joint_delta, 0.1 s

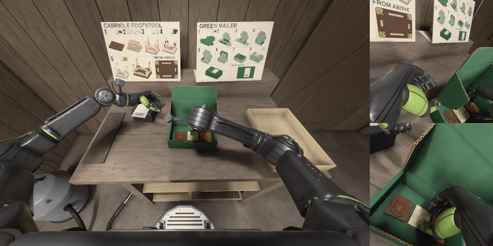R joints 56 21 -66 113 26 -102 73, 470 -35 938, 1 1 -100, 100 -6 1, 23, tips 15 28 124, 21 66 125, 4 66 125, -12 67 121, -28 69 109. L joints 59 50 -60 90 109 -42 22, 546 116 1018, -20 -79 -58, -97 26 -2, 25, tips 15 -27 124, 21 -67 125, 5 -67 125, -12 -68 121, -27 -70 109. Torso joints 444. Base. Head 0 49. Camera 103 2 1410, 66 0 -75, 0 -100 0

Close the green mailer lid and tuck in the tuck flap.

R503515509592521422536507t500496500i500504500m500502500r500502500l500502500 L570493480495459431523502t500501500i500500500m499499500r500500500l500500500 B500500500 E500499
